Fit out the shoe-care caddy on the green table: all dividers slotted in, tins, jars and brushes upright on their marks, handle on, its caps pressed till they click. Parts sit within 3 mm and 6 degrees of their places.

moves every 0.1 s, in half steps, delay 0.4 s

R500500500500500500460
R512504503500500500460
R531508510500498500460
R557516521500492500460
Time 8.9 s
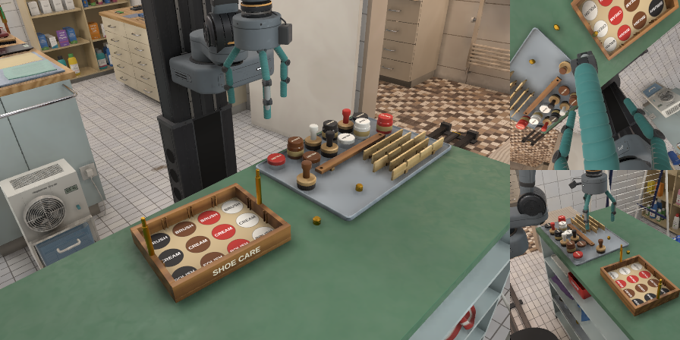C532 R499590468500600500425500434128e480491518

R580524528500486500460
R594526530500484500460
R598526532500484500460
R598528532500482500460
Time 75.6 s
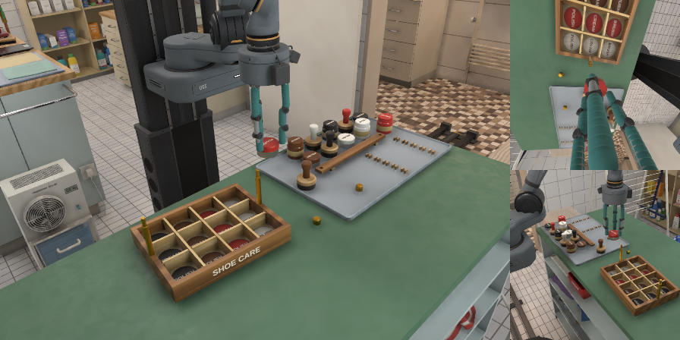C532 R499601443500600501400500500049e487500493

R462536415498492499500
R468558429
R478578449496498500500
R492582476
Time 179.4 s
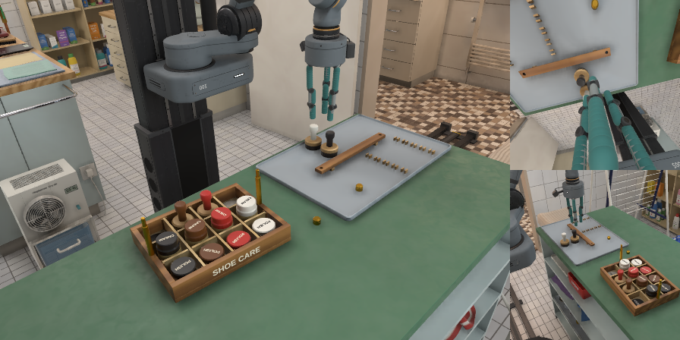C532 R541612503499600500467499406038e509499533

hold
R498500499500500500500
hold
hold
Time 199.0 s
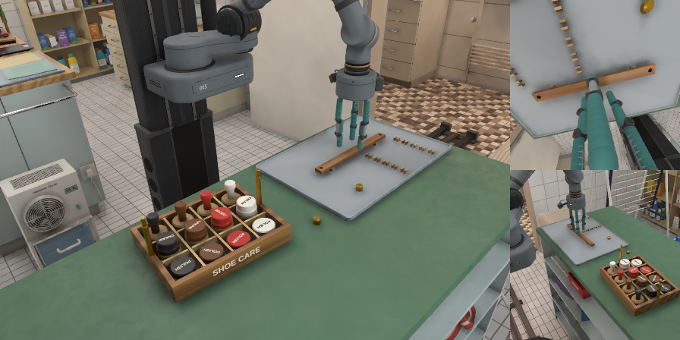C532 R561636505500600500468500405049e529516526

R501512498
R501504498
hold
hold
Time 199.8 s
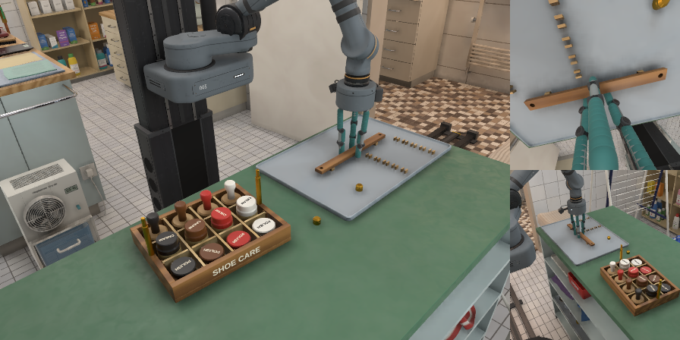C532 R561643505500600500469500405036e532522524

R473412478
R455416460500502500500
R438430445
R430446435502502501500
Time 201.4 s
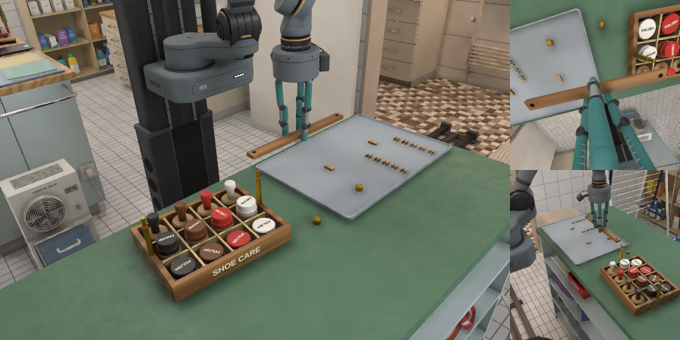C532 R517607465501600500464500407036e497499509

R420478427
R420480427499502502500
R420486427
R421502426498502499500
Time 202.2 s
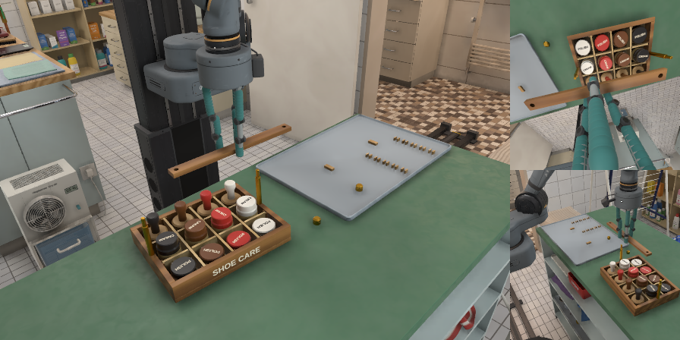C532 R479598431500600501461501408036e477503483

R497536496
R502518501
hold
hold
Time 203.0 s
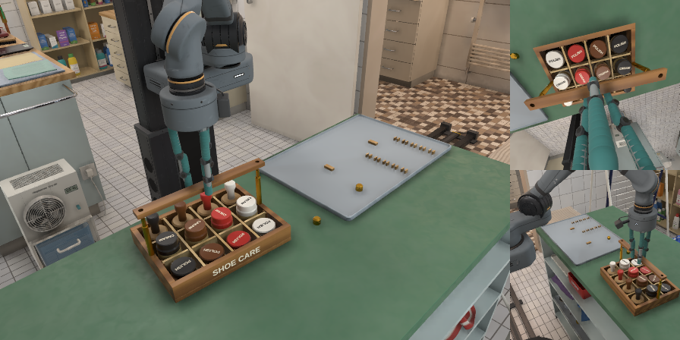C532 R468611421500600500460500408036e471510473

R499506502
R498510504
R499512502
R500514500
R498514499e504512502
R498512499e504512502
R500506500499500502500e503504499
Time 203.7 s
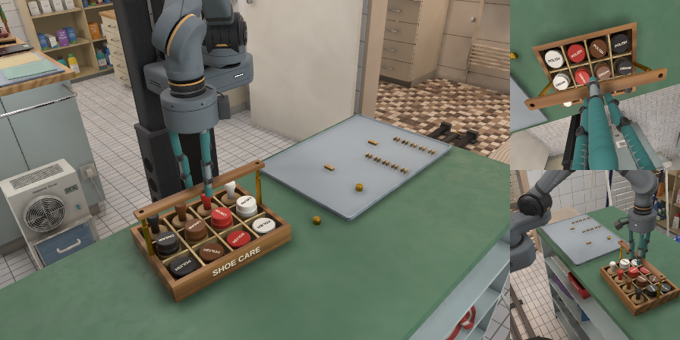C532 R468612421500600500460500408036e471510473

R500502500
hold
hold
R500506500
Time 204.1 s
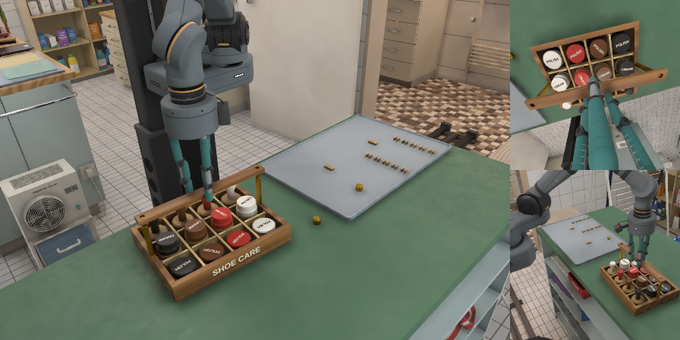C532 R467615421500600500460500408036e472513472

R500514500
R500516500
R500512500
hold
R500502500500500500511
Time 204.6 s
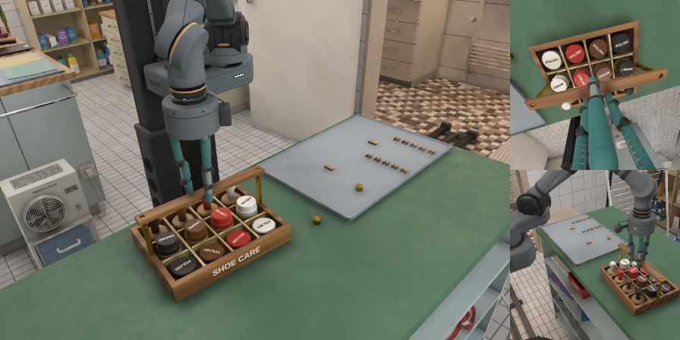C532 R467616421499600500460500408036e472513472

hold
hold
hold
hold
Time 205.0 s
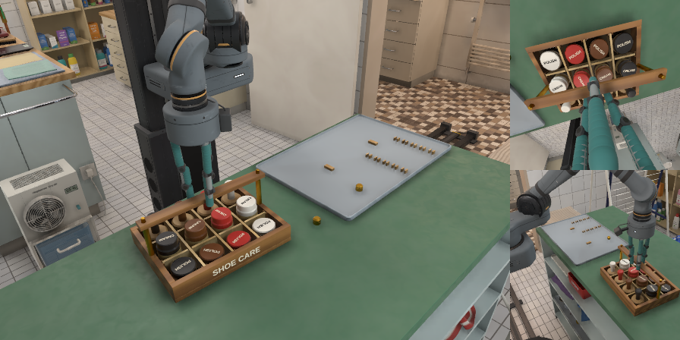C532 R467618421499600500460500408036e472514471

hold
R502478501
R507456504
R529440514
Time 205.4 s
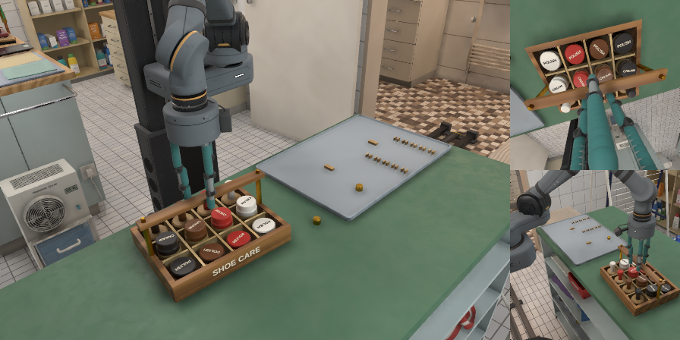C532 R467618421499600500460500408047e472514471

R553436524500500500481
R577454533
R593478538
R598496541
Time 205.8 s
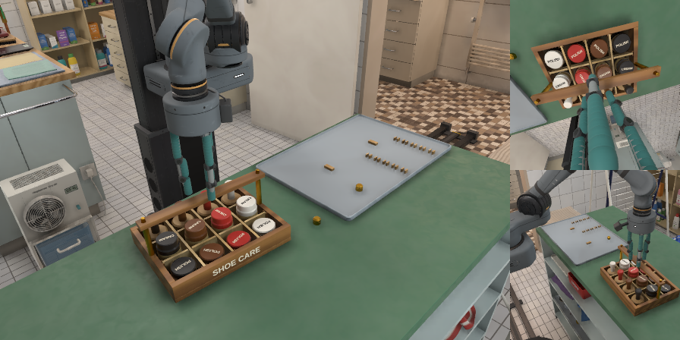C532 R469612422499600500460500408047e472512473

R598504541
R595512542
R595516542
R595518542501500498500
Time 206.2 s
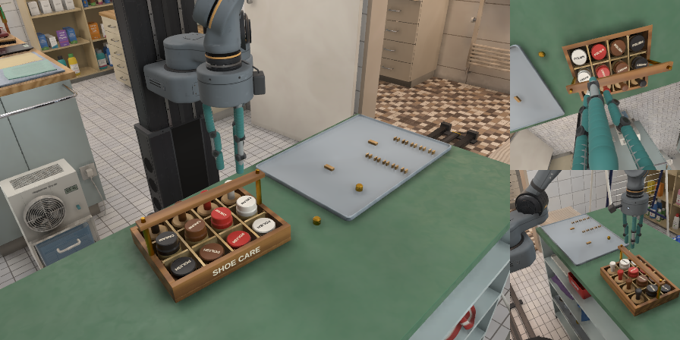C532 R486603429499600499460499408031e481506482

R597518543
R596518540
R596518540e555520524
R595522542
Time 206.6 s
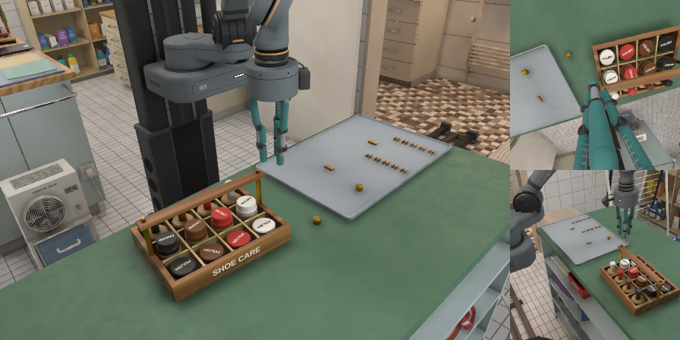C532 R507606438499600500460499408028e492506489

R595524542
R593530538
R589540537
R583554536
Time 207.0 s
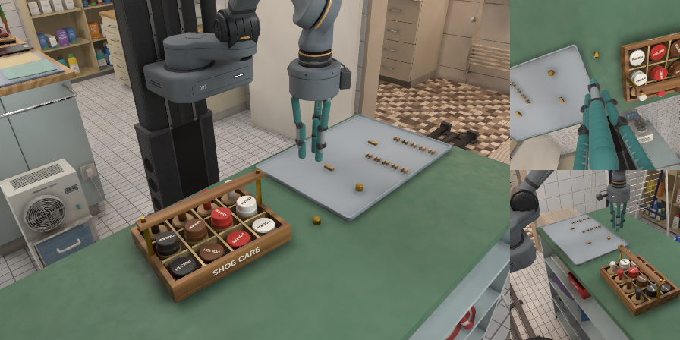C532 R529610448499600500460500409028e504509494

R572564531
R548570519
R524568510
R510554503
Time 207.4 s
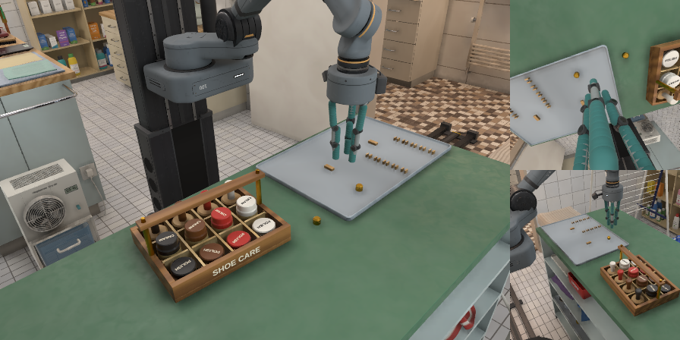C532 R549618457499600500460500409028e516515497

R502534501
R498516499
R498504499
hold
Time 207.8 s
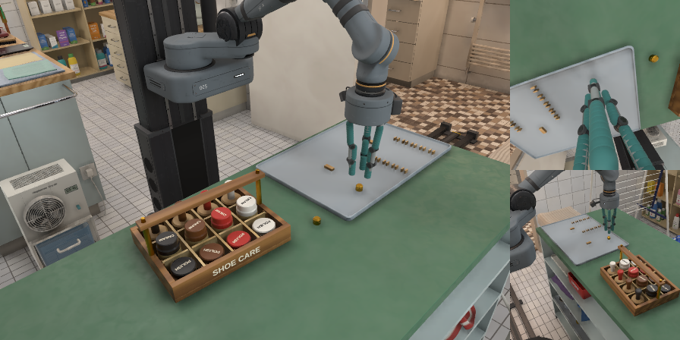C532 R558633461499600500460500408028e525525496

hold
hold
R500516500
R500532500
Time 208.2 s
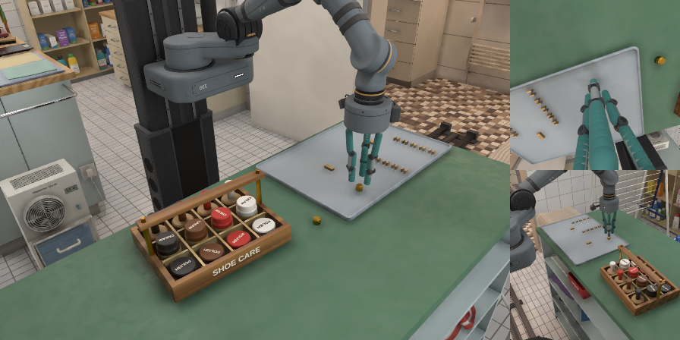C532 R558636461500600500460500408028e526527496

R500534500
R500524500500502500486
R499514502
hold
hold
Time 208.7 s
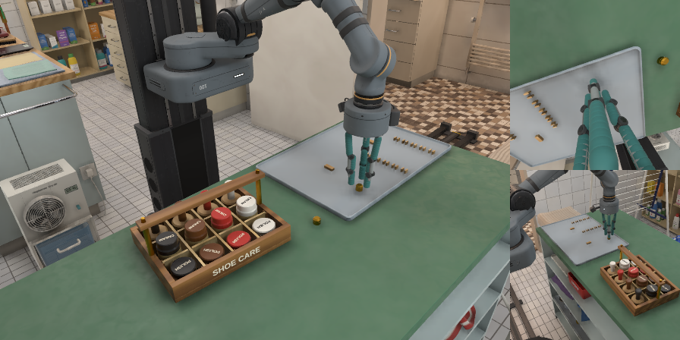C532 R558640461500600500460500408028e527529495

hold
hold
hold
R498478499500500500490
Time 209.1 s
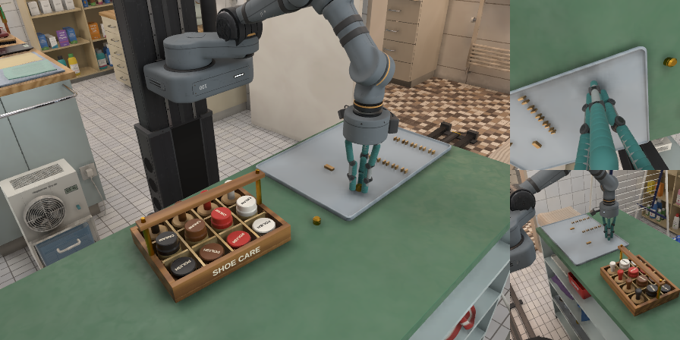C532 R558643461500600500459500409017e528531494

R495454497
R475430492
R456416485
R435418477e449446509
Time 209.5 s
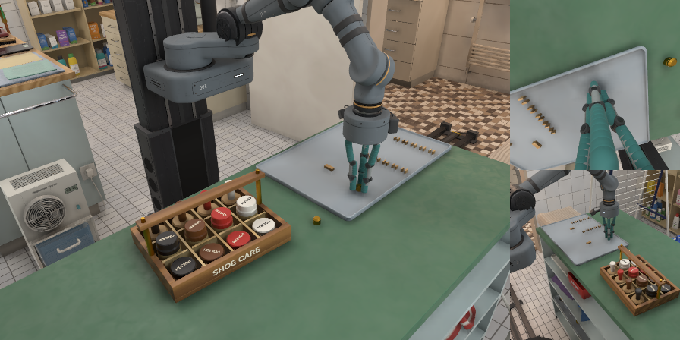C532 R558643461500600500459500409017e528531494

R422428473502498501500
R414438471
R408446469
R404452469
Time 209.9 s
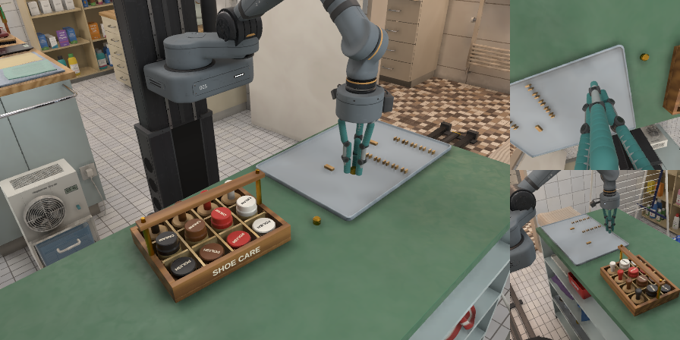C532 R549625458501600499459500409016e519518497

R402454468
R405456467
R405456467
R403462466
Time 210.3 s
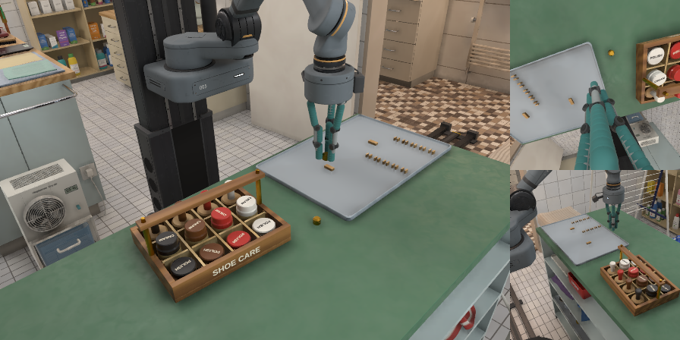C532 R532614452501600500460500408016e509511497

R405472467
R422502473
R443532481499498502500
R471540490499498502500
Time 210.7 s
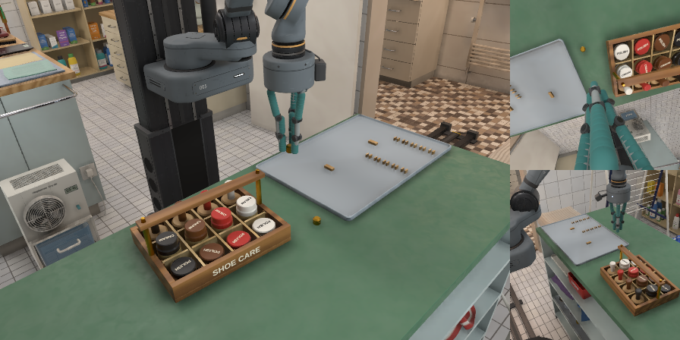C532 R509603444500600500460500408016e493503495

R493532496
R500516500
hold
hold
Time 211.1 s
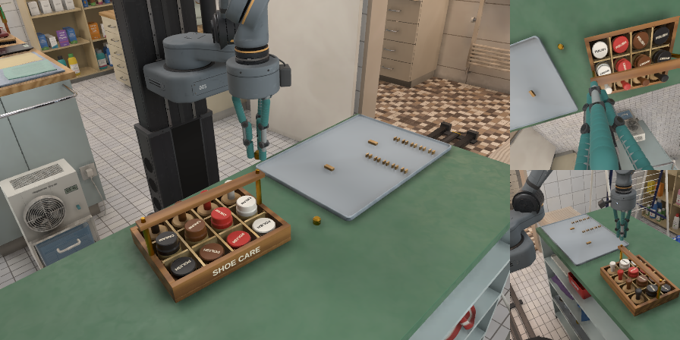C532 R496606439500600500461500408016e488503491

hold
hold
hold
hold
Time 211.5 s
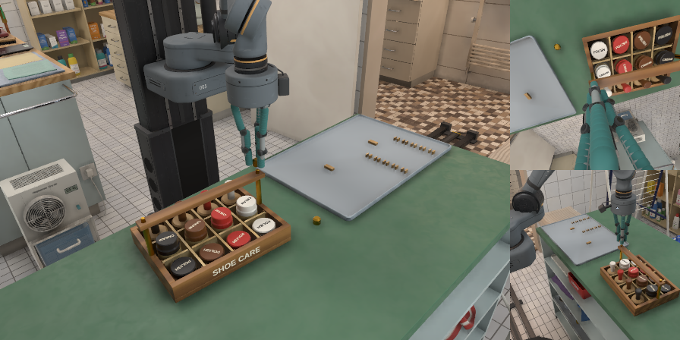C532 R495609439500600500461500408016e488505489

R502508501
R502514501
R500514500
R500512500
R500512500
R500510500
R500510500499502497500
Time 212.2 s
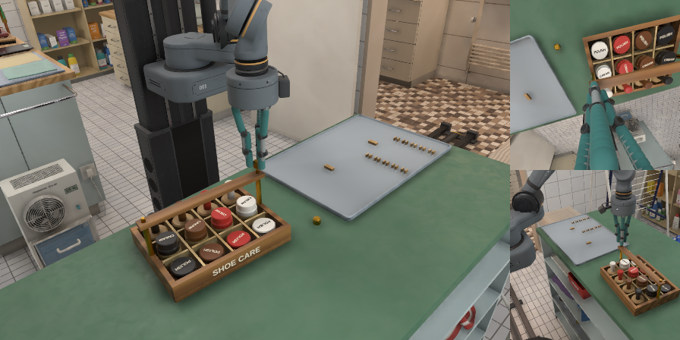C532 R496611439500600500461500408016e488505488

R500508500
R500504500500500500500
hold
hold
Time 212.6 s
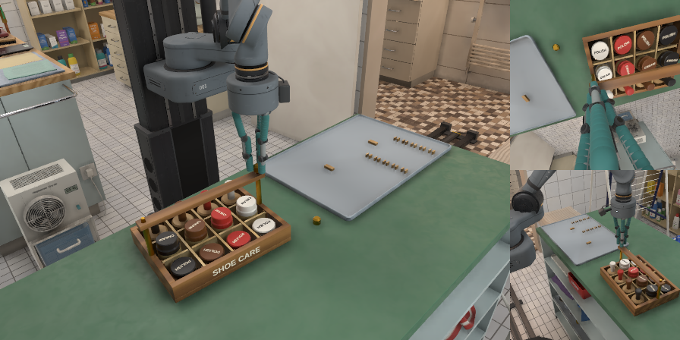C532 R496613439500600500461500408016e488506487

R500508500
R500514500
R500520500
R500526500
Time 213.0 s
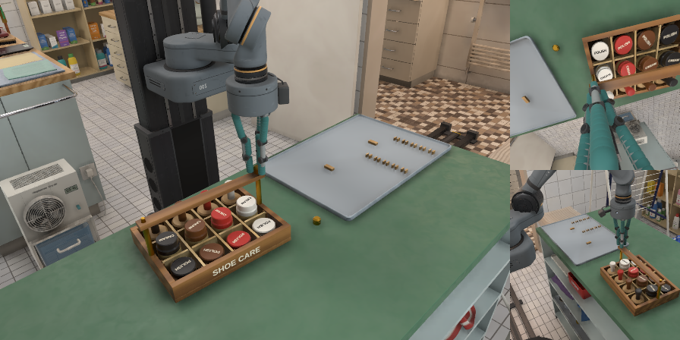C532 R496614439500600500460500408016e488506487

hold
hold
hold
hold
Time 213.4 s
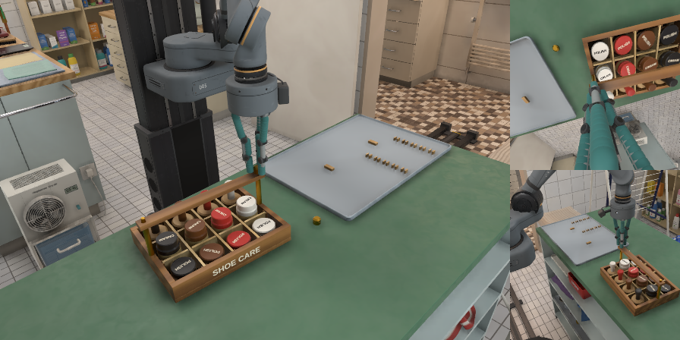C532 R496614439501600499460499408017e488507487

hold
R502508501
R502498501
hold
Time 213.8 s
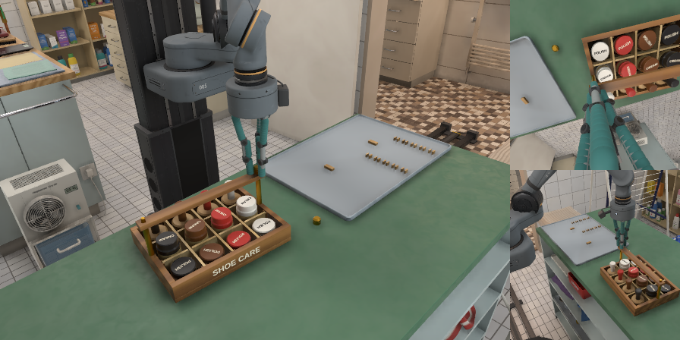C532 R496615439501600499460499408016e488507487

R500498500
hold
hold
hold
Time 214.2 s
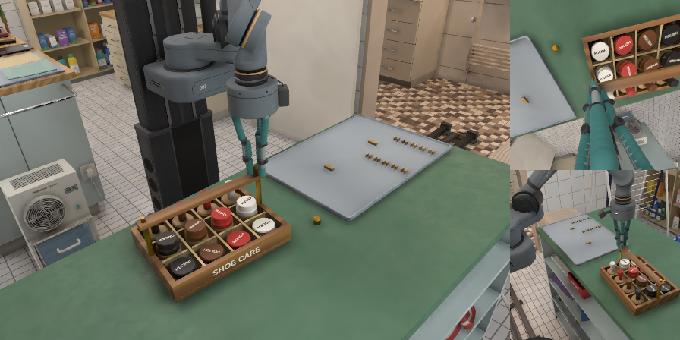C532 R496615439500600500460500408016e488507487

R500486500
R500474500
R500474500
R500482500
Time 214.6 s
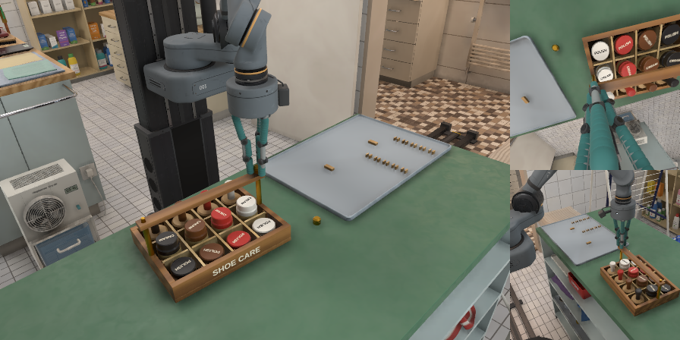C532 R496615439500600500460500408016e488507487

R501490498
hold
hold
hold
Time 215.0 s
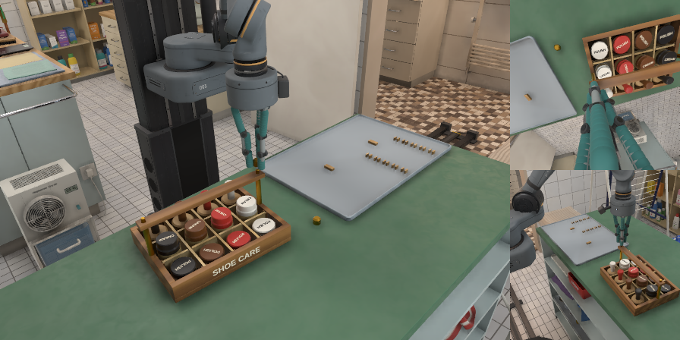C532 R496610439500600500460500408016e487505489

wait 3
R499512502
R499522502
R500520500e504512500
R500512500
R501510503
